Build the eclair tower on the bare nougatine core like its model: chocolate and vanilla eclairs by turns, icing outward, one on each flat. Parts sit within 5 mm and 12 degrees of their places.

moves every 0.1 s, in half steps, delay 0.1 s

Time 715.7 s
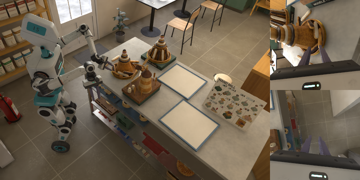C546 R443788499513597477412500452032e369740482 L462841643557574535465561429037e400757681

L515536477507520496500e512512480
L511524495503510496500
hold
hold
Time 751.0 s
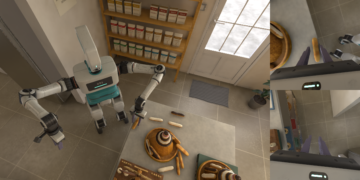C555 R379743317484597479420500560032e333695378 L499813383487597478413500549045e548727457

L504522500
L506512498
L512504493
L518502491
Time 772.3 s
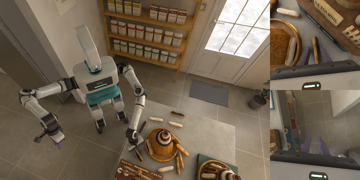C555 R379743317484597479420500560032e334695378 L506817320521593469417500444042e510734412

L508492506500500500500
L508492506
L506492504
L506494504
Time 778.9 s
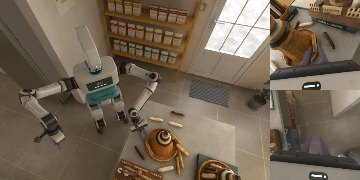C555 R379743317484597479420500561032e334695378 L519802342539576448409523465027e533721433

L503492490511502489500
hold
L502500500
hold
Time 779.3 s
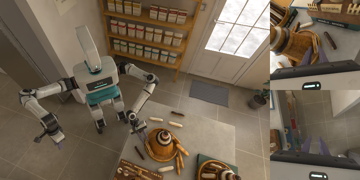C555 R379743317484597479420500560032e334695378 L519801340542576451410529467027e530720430

hold
hold
L502502498498498508503
L506502496497494514500
L508502494497492518500
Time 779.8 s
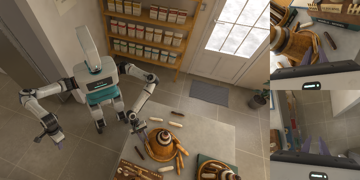C555 R379743317484597479420500561032e333695378 L520802340540577451410525466029e531721431

L504502494497494518500
hold
L500500500500500504500
L500500500
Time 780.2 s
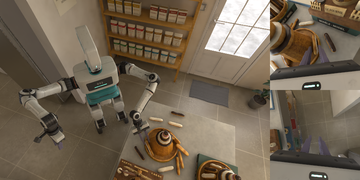C555 R379743317484597479420500560032e334695378 L520802339534580451409516463030e533722433

hold
hold
L502502500502498504500
L502504498504498508500
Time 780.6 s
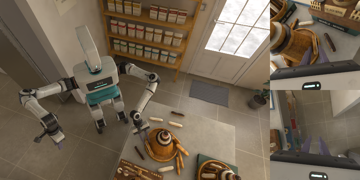C555 R379743317484597479420500561032e334695378 L521802339534581452409515463030e533722433

L504506498504498506500
L504512498
L504518498
L504522496
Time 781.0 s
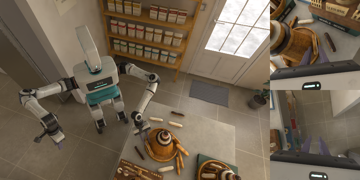C555 R379743317484597479420500560032e334695378 L521804339531583454409513462030e533723432

L504522496
L504520498
L504516498
L504510498500500500496
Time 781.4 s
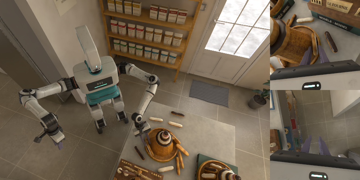C555 R379743317484597479420500560032e334695378 L522809338531583454409513462030e533726431

L502508498
hold
hold
L500500500500500500496
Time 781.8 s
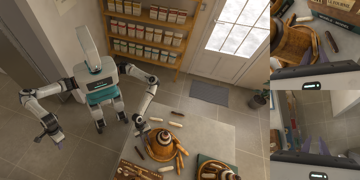C555 R379743317484597479420500560032e334695378 L523810338531583454409513462026e533726431

hold
L500500500500500500496
hold
L500500500500500500496
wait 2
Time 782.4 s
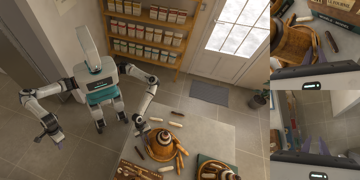C555 R379743317484597479420500560032e334695378 L523810338531583454409513462021e533726431

L500498500500500500496
L500496500
L498492502e498490500
L496490506e500486504
L492486508
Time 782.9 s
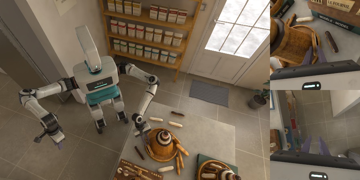C555 R379743317484597479420500560032e333695378 L522809338531583454409513462021e533725432

L493480510
L487474511
L479472513
L477470511
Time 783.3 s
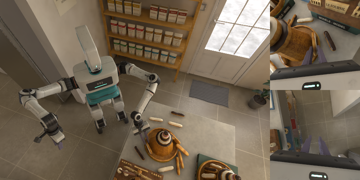C555 R379743317484597479420500560032e333695378 L519804341531583454409513462021e533722433

L476474507
L484486505
hold
L500500500
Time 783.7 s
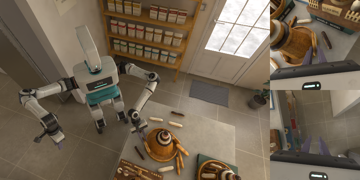C555 R379743317484597479420500561032e333695378 L516800342531583454409513462021e533720433

hold
hold
L488490509
L479480521500504500500
L482476539502514504500
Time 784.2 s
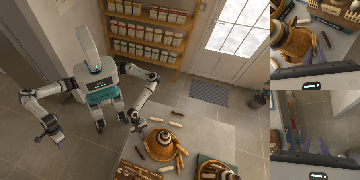C555 R379743317484597479420500560032e333695378 L513798344531583454408513463021e533718434

L497478552505526510500
L517486555509536514500
L531494556511542515500
L535500554511544515500e543516590
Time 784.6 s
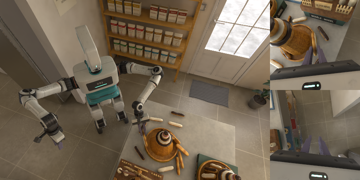C555 R379743317484597479420500560032e333695378 L516795356512588453401506487021e544719451

L535502554509542514500
L531502556509540512500
L529504561511542511500
L527504567511544511500
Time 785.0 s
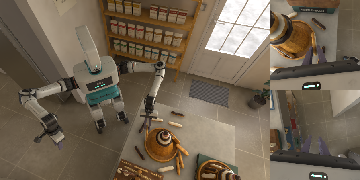C555 R379743317484597479420500560032e333695378 L523795368489591459402496518021e550724468

L526504575509544514500
L526504583507546514500
L531506589505548512500
L535506592503550512500
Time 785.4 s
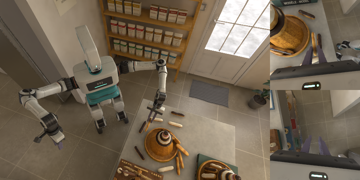C555 R379743317484597479420500560032e333695378 L529796386468590471414485550021e552731480

L541506594503552512500
L545510596503554512500
L545514596503554512500
L545520588503550510500
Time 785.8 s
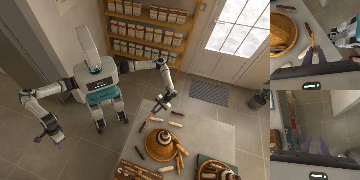C555 R379743317484597479420500560032e333695378 L539798407451586488442477578021e552735487

L540526576502542508500
L531534556502532506500
L520540535502520502500e499500490
L509536518502510500500
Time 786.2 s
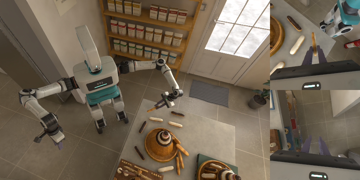C555 R379743317484597479420500561032e333695378 L546805419445584502463474589021e553736486

L502528504
L500524500
L502522500
L502522502
